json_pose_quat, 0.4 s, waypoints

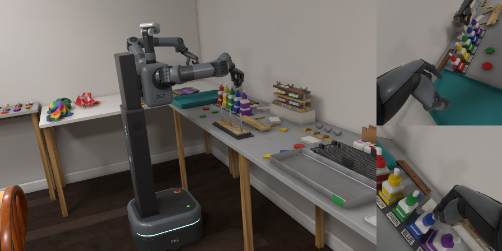R 609 -22 182, 2 0 -100, 97 26 1, 0, tips 16 42 123, 24 50 125, 6 47 121, -13 42 58. L 474 421 270, 1 1 -100, -86 51 0, 39, tips 17 -9 124, 27 -84 125, 6 -44 75, -13 -40 66. Base. Camera -481 -2172 669, 30 91 -29, 93 -34 -10
{"right": {"position": [0.609, -0.022, 0.182], "rotation": [0.006, 0.609, 0.793, 0.004], "gripper": 0.000, "thumb": [0.016, 0.042, 0.123], "index": [0.024, 0.050, 0.125], "middle": [0.006, 0.047, 0.121], "ring": [-0.013, 0.042, 0.058]}, "left": {"position": [0.474, 0.421, 0.270], "rotation": [0.004, -0.497, 0.868, 0.001], "gripper": 0.039, "thumb": [0.017, -0.009, 0.124], "index": [0.027, -0.084, 0.125], "middle": [0.006, -0.044, 0.075], "ring": [-0.013, -0.040, 0.066]}, "base": [0.000, 0.000, 0.000]}

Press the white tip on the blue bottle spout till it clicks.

{"right": {"position": [0.607, -0.035, 0.194], "rotation": [0.000, 0.602, 0.798, 0.001], "thumb": [0.018, 0.053, 0.119], "index": [0.024, 0.045, 0.122], "middle": [0.006, 0.047, 0.122], "ring": [-0.013, 0.042, 0.057]}, "left": {"position": [0.477, 0.422, 0.269], "rotation": [0.003, -0.497, 0.868, 0.002], "thumb": [0.017, -0.008, 0.124]}, "base": [0.000, 0.000, 0.001]}
